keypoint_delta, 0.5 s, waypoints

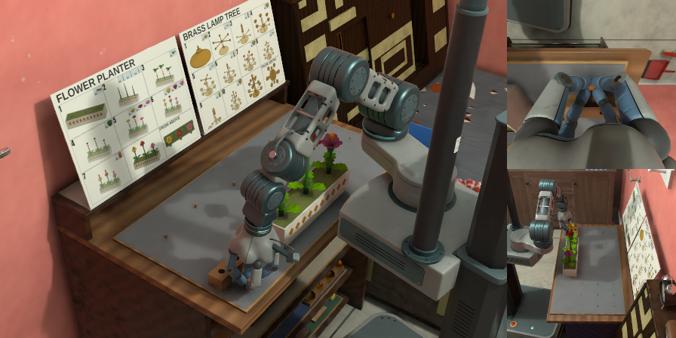R 0 1051 1091, -10 99 7, -98 -9 -16, 10, tips 0 -14 158, 14 0 157, 0 16 158, -15 0 157. Camera 1089, 0 57 82, 100 -1 0

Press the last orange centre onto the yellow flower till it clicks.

R512431530490499498510501501t500503499i497500499m500496498r502500499
